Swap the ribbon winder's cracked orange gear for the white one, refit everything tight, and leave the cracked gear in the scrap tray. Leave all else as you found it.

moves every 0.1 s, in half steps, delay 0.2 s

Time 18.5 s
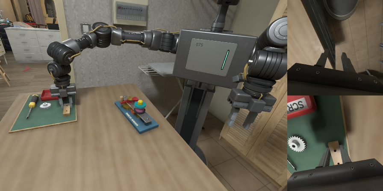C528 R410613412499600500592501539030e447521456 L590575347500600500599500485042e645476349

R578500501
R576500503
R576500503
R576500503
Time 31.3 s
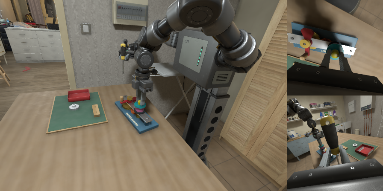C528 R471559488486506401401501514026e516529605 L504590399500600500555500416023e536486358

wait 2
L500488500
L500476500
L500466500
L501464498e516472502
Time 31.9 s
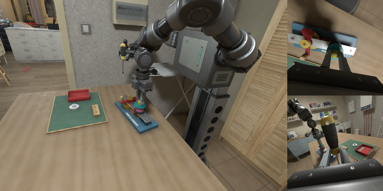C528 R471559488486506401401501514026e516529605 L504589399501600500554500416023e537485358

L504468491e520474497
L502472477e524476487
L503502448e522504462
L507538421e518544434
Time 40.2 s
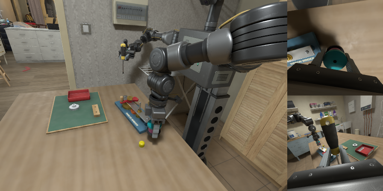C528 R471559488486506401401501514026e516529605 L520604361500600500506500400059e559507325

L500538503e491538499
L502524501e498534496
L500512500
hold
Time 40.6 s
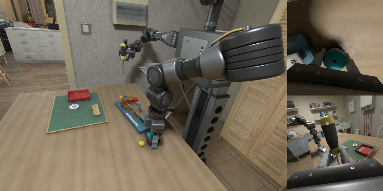C528 R471559488486506401401501514026e515529605 L520614361500600500506500400059e557514324

L500500500
hold
hold
L500500500500500500517
hold
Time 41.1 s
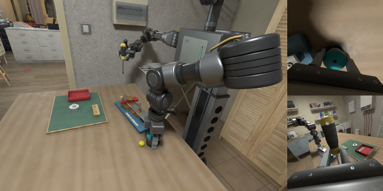C528 R471559488486506401401501514026e515529605 L520615361500600500506500400059e558515324

hold
hold
hold
hold
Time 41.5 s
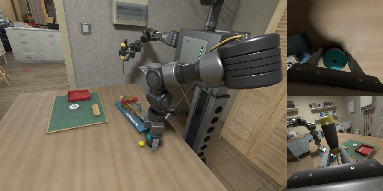C528 R471559488486506401401501514026e515529605 L520615361500600500506500400076e558515324

L500476500
L499452502500502500500
L496422509500510500500
L492408521500524500491
L477420550500556500500
L462448578500586500483e445450557
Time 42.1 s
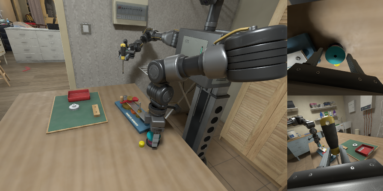C528 R471559488486506401401501514026e515529605 L520604362500600500502500400076e559507324

L452470596498606499500
L449478599498610499492
L451482600500610500500
L452484598503610500493
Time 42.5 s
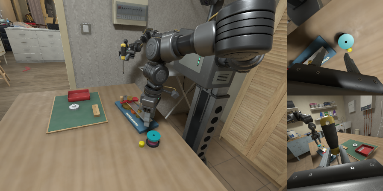C528 R471559488486506401401501514026e516529605 L512594377500600499447499415052e547499337

L452484598503612500500e439476589
L449482599500612500500
L451482600500612500500
L451484600502612501500
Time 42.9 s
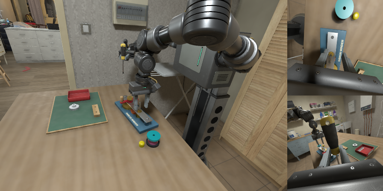C528 R471559487486506401401501514026e516529605 L503591396500600500403500474044e534495354

L452486596502610501500
L457496585502600501500
L471522561500568500500
L484548533500538500500
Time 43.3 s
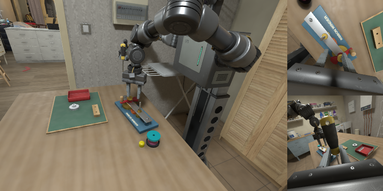C528 R471559488486506401401501514026e516529605 L493588415500600500411500547044e526492373

L496554509
L498540499502504501460
L501520498502500501460
L501506498500500500460
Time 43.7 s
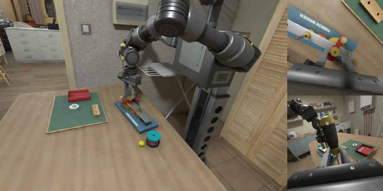C528 R471559488486506401401501514026e516529605 L490596421500600500426501567044e523498378

L502500501500498500462
hold
hold
hold
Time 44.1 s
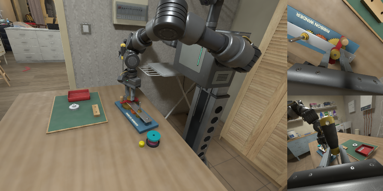C528 R471559488486506401401501514026e516529605 L490598421500600500425500566030e522498377

hold
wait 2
L500500500500458500500
L500500500500416500500e498512496
L498500499500390500500
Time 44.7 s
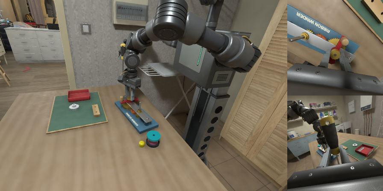C528 R471559488486506401401501514026e516529605 L490598421500600500424500565030e522499377

L498500499500384500500
L498500499500382500500
L498500499500384500500
L498500499500384500500
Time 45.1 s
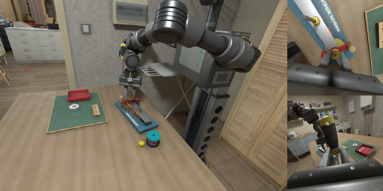C528 R471559488486506401401501514026e516529605 L490598421500600500400500499029e522503375

L498500499500384500500e497516498
L498500499500384500500e499502502
L498500499498384499500
L498500499498384499500e499496504
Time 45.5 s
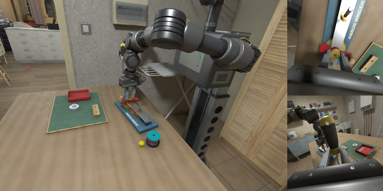C528 R471559488486506401401501514026e516529605 L490598421500600500429500429029e521506374

L498500499500386500500e500496503
L498500499500386500500
L498500499500384500500e501498498
L500500500500384500500
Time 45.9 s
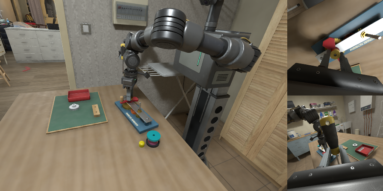C528 R471559488486506401401501514026e516529605 L490598421500600500499500400029e521506374

L500500500500386500500e500494503
L500500500500386500500e500494503
L500500500500386500500
L500500500500384500500e500498500
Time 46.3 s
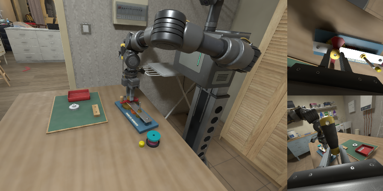C528 R471559488486506401401501514026e516529605 L490598421500600500569500428029e521506374

L500500500500384500500
L500500500500384500500e500500500
L500500500500384500500e502494501
L500500500500384500500
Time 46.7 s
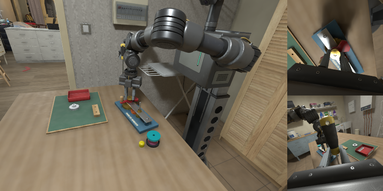C528 R471559488486506401401501514026e515529605 L490598421500600500600500497029e521506374

L500500500500384500500e501498498
L500500500500386500500e500500500
L500500500500386500500
L500500500500386500500e499510494
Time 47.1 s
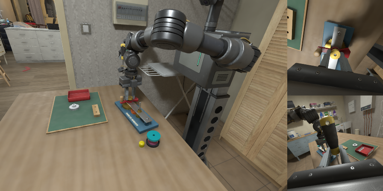C528 R471559488486506401401501514026e516529605 L490598421500600500573500568029e521506374

L500500500500392500500e501496498
L500500500500428500500
L500500500500468500500
hold
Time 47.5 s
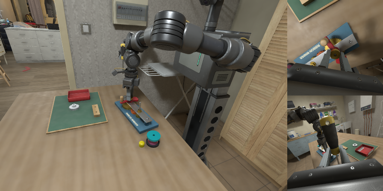C528 R471559488486506401401501514026e516529605 L490597421500600500509500600029e521506374

hold
hold
L500500500500500500510
L500500500500500500509
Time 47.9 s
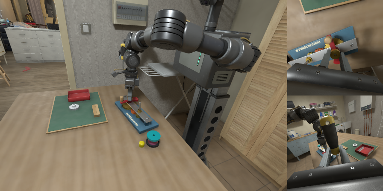C528 R471559488486506401401501514026e516529605 L490597421500600500502500600029e521506374

hold
hold
L500500500500526500500
L501500498500568500500e503482507
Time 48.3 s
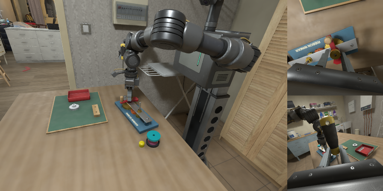C528 R471559488486506401401501514026e516529605 L490598421500600500502500600038e521506374

L501498498500602500500
L501498498500616500500
L500498500500618500500
L500500500500620500500e505474511
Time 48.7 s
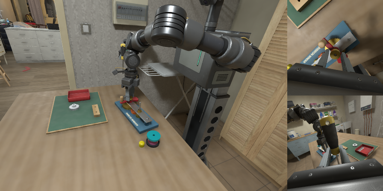C528 R471559488486506401401501514026e516529605 L490597421500600500556500583038e522503375

L498500499500620500500
L500500497500620500500e506470516
L500500500500620500500
L500500500500620500500
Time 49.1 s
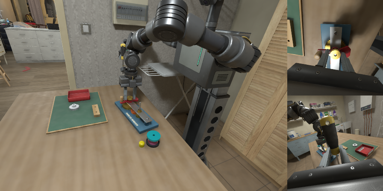C528 R471559488486506401401501514026e516529605 L490598421500600500599500517038e523498378

L500500500500620500500
L500500500500620500500e506472519
L500498500500618500500
L500498500500618500500e504484512
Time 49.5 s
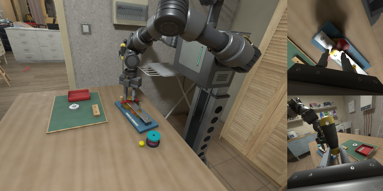C528 R471559488486506401401501514026e516529605 L490598421500600500580500440038e523493381

L500498500500618500500
L501500498500620500500e500502497
L501500498500620500500
L500500500500620500500e501498498
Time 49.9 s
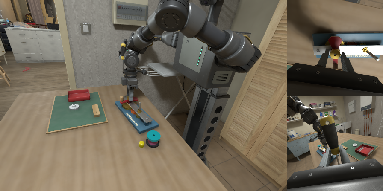C528 R471559488486506401401501514026e516529605 L490597421500600499513499401038e524491383

L500500500500620500500e502496501
L500500503500620500500e500502497
L502500501501620498500e500502497
L500500500501618498500e501498498
